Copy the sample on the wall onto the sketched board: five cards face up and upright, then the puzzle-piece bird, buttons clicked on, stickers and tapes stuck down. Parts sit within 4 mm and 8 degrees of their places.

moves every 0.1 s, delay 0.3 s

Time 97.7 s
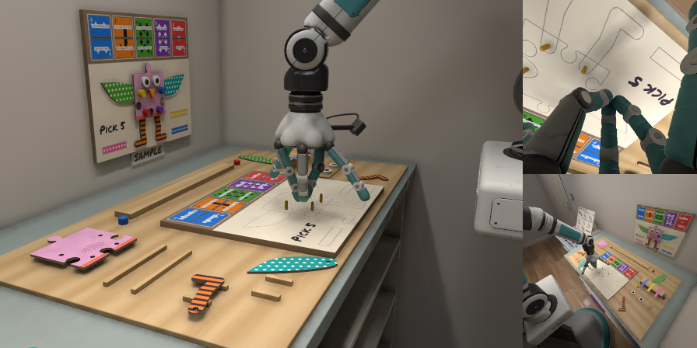C515 R518566459500600499429499429007t500487646i610465632m509510646r494506649l394465635e592435447

Rm501502500r498503500l497499497
Rt500501500i504499497l497499497
Ri504499496
hold
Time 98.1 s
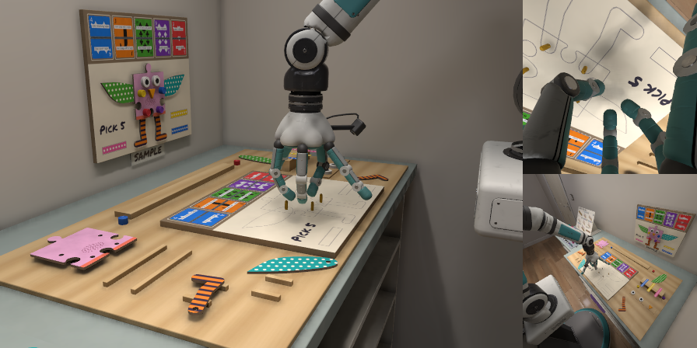C515 R518566459500600499429499429030t500476646i609464632m514518647r487519647l390464631e592435447

Ri501500499
hold
Rt500499500
R501499496500497500500t500496500m502503500r497503500
R500498488500492500500t500493500m504506500r495506500
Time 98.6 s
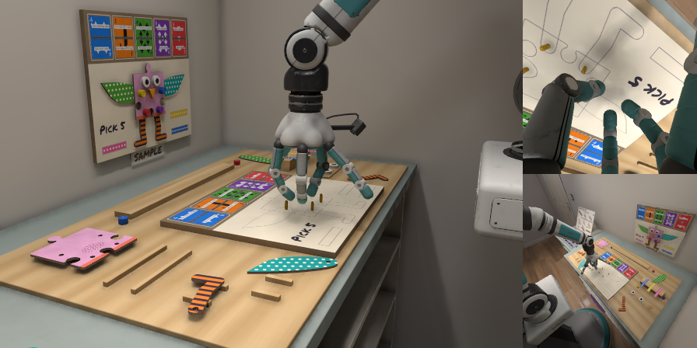C515 R518566459500600500429499429030t500477647i613464629m514518647r487519647l387463629e592435447

R497498475500484500500t500491500m506508500r494508500
R495498462500477501500t500493500
R494499453500472501500
R494499449500469500500
